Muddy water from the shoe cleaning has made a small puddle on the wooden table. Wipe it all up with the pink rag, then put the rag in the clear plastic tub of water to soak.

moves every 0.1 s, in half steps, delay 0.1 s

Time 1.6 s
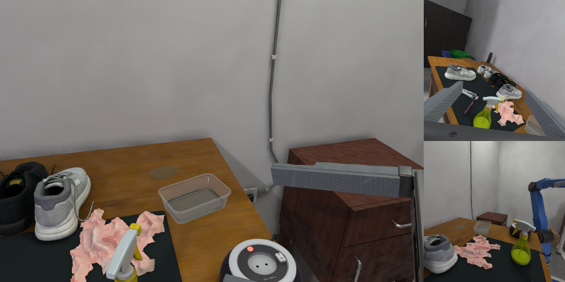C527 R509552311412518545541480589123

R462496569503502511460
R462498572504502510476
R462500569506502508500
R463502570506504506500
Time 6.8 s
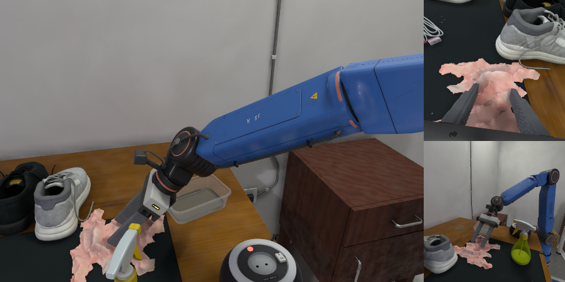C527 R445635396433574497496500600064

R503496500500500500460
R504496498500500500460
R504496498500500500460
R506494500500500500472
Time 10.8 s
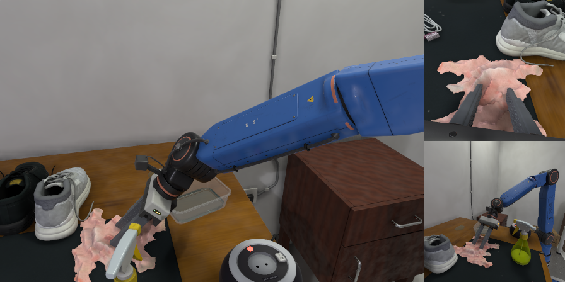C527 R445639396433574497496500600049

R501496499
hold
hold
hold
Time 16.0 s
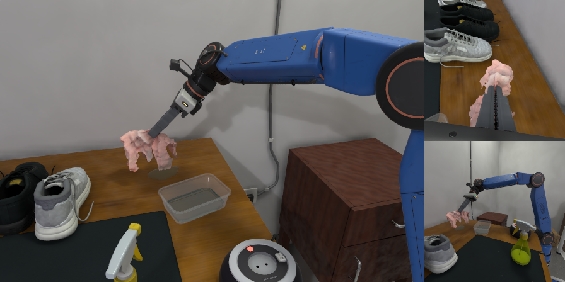C527 R459605464433574505508500600003

R508586549
R506594534
R505592515
R507586504
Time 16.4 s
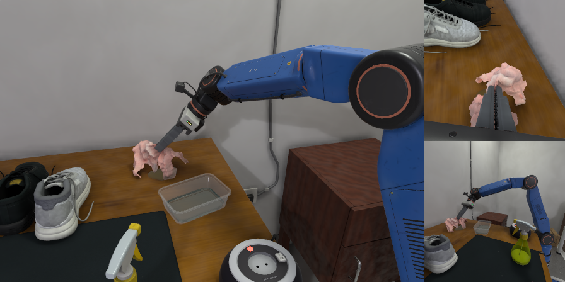C527 R460625474433574505508500600003

R521558498
R534532494
R522510474
R500502456
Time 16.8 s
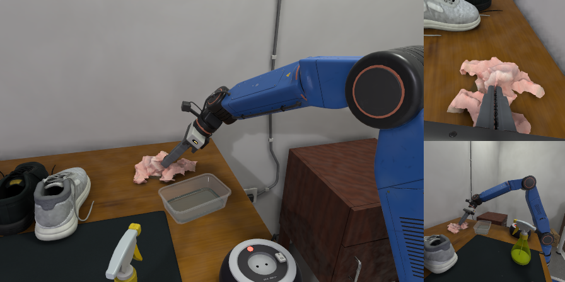C527 R465637473433574505508500600003

R470496465
R452496493
R461498526
R490494551
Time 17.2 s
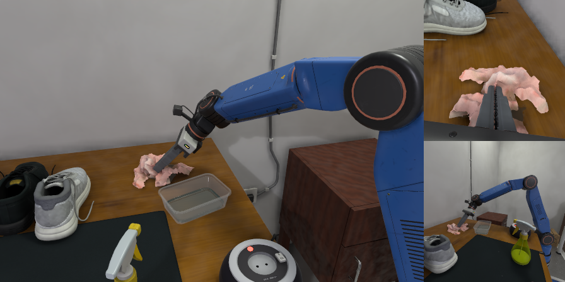C527 R457637469433574506508500600003

R525492552
R550494537
R561494509
R560496480
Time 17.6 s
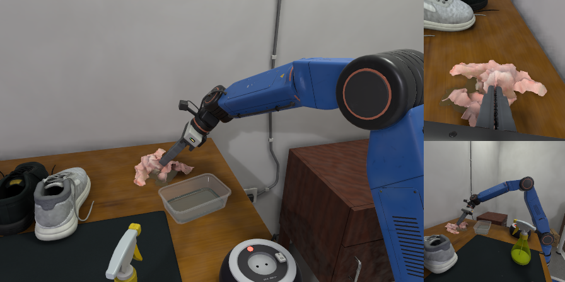C527 R464637478433574505508500600003

R537494452
R509496439
R479496441
R457494453
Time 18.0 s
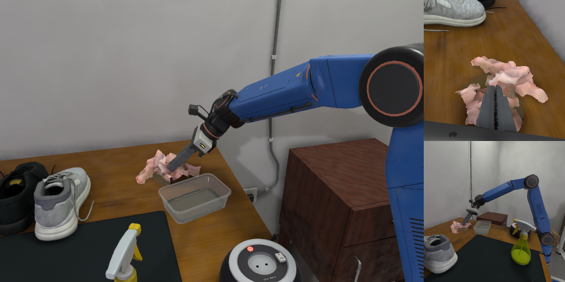C527 R469637468433574506508500600003

R441496472
R436496494
R444496521
R459494543
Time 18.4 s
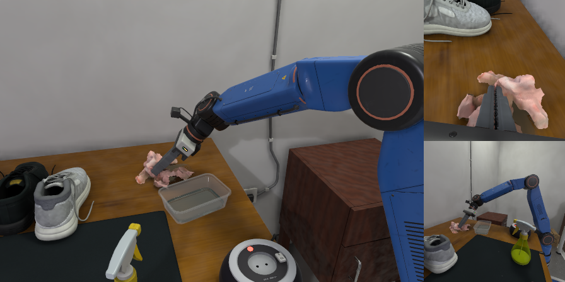C527 R456637464433574506508500600003

R489494558
R517494563
R541494556
R555496541
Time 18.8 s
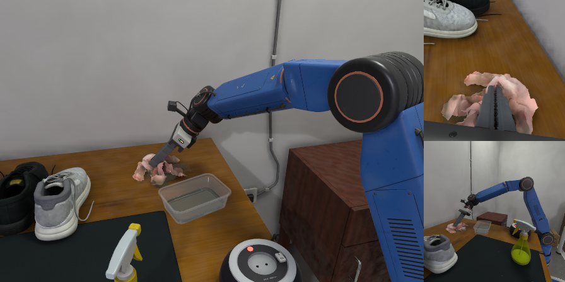C527 R455637477433574505508500600003

R566494521
R569494503
R560496477
R547496457
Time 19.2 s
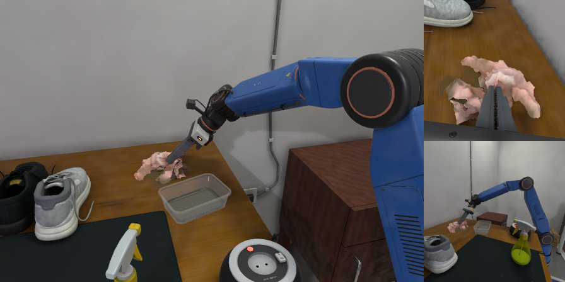C527 R469637480433574505508500600003

R521494440
R496496435
R470498438
R455496449
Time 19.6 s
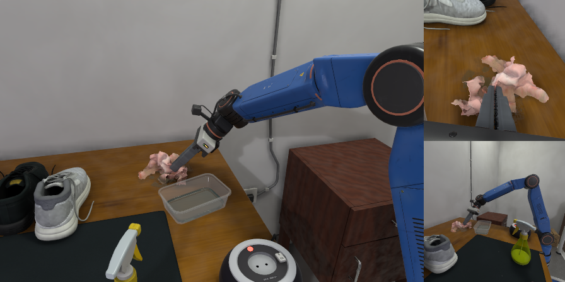C527 R471637468433574506508500600003

R441494463
R434494479
R434496500
R440496520
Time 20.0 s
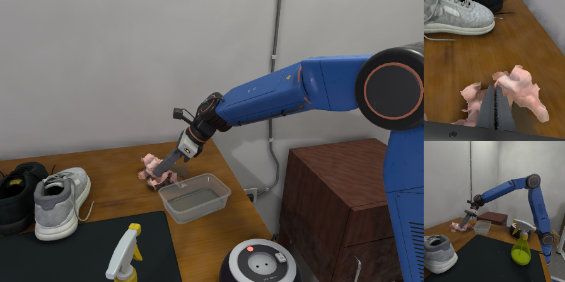C527 R457637461433574506508500600003

R460494545
R482494560
R508494563
R530494562
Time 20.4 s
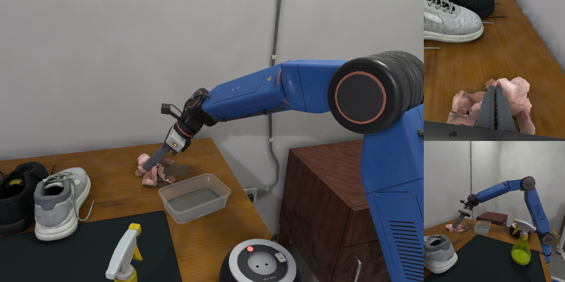C527 R450637472434575505508500600003

R548494551
R557494541
R564494534
R567496531
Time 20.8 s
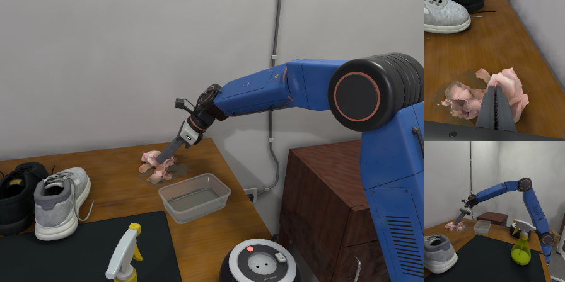C527 R461637482433574505508500600003

R567496528
R567494528
R564486528
R559474526
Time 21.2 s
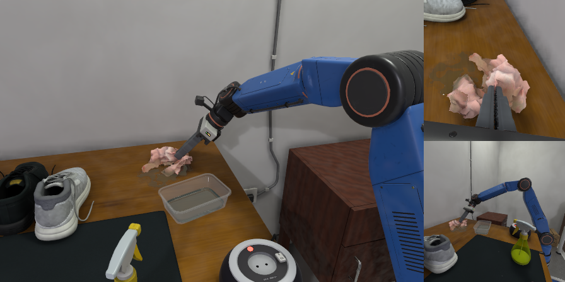C527 R475637489433574505508500600003

R544448520
R530422515
R521400512
R523396514
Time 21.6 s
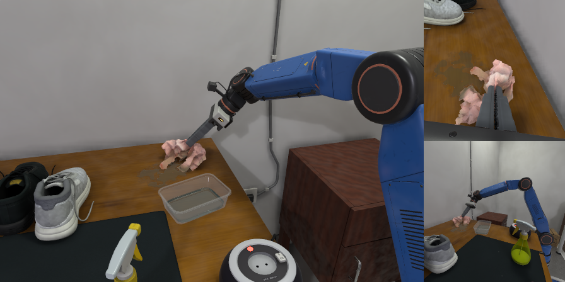C527 R484624493433574505508500600003

R520414511
R516440507
R506466503
R503486500
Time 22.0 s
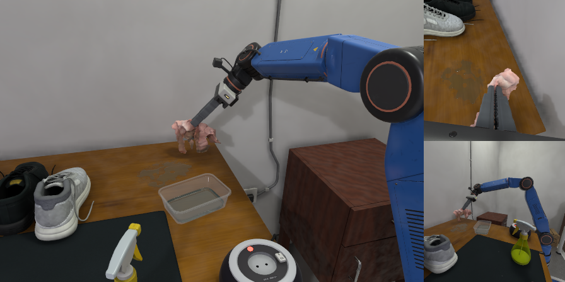C527 R487609495433574506508500600003

hold
hold
hold
hold
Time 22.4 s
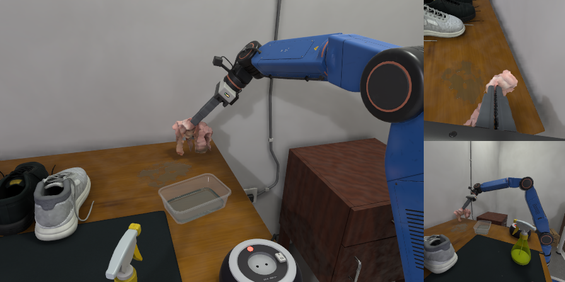C527 R487608495433574505508500600003

hold
R502500521
R501510542
R497536538
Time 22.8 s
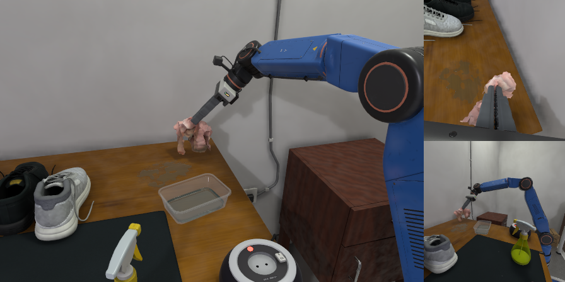C527 R487609498433574506508500600003

R493558519
R487580499
R483590483
R478586474
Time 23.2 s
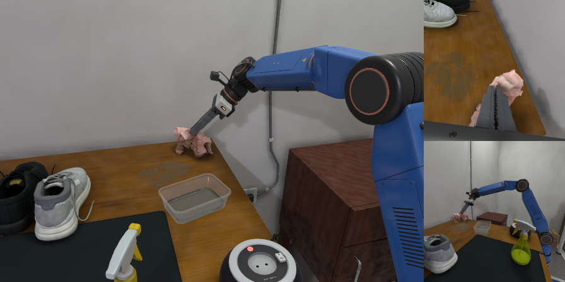C527 R485624501433574505508500600003

R471568467
R461538454
R449512443
R443498438
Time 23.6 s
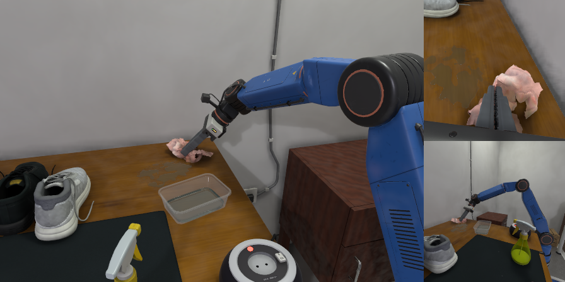C527 R477637493433574505508500600003

R443498438
R445494439
R445494439
R443494438
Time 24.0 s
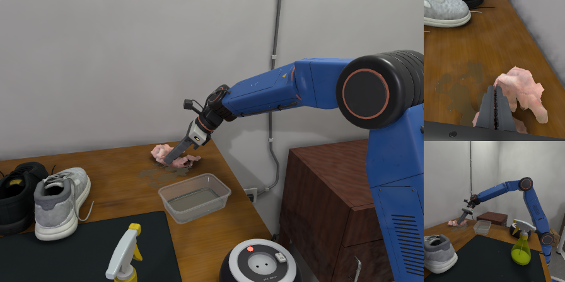C527 R464638480433574506508500600003

R445494436
R443494438
R443494438
R443496438
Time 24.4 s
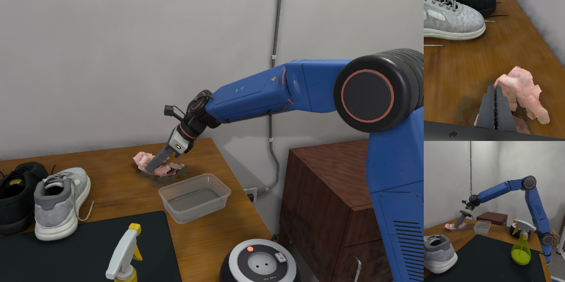C527 R451638467433574506508500600003

R443494438
R445488439
R449476443
R461448454
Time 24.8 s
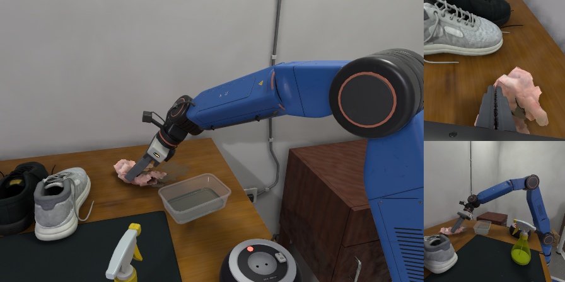C527 R438637454433574506508500600003

R472420468
R481402476
R484404482
R497440492
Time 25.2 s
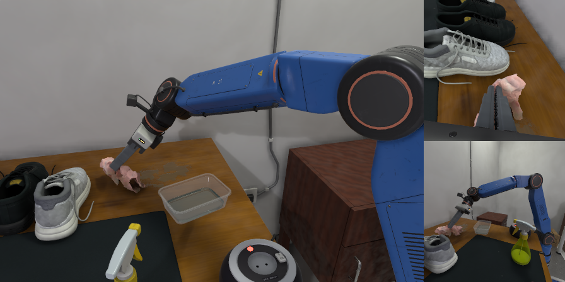C527 R432620447433574506508500600003

R509484503
R523536516
R534572525
R540584527
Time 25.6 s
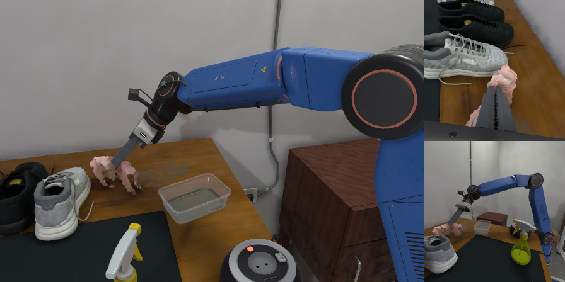C527 R434622449433574506508500600003

R542576526
R556554526
R570528525
R580506524
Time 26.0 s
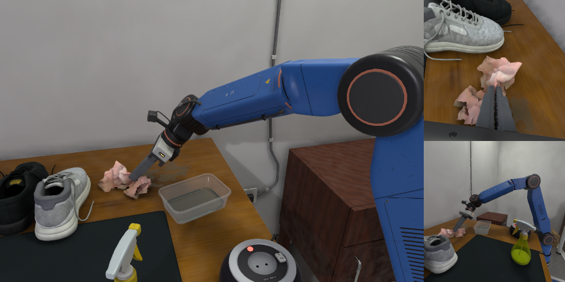C527 R445637455433574505508500600003

R583500524
R583496524
R584496522
R583496524
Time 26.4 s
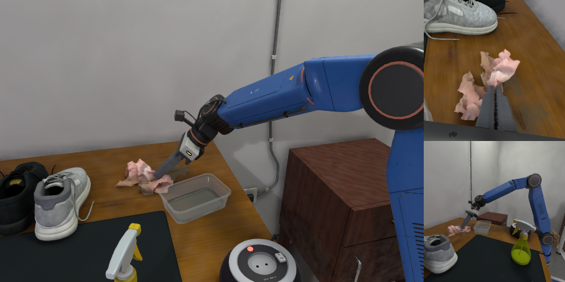C527 R462638460433574505508500600003

R584494522
R581496522
R583496521
R583496524
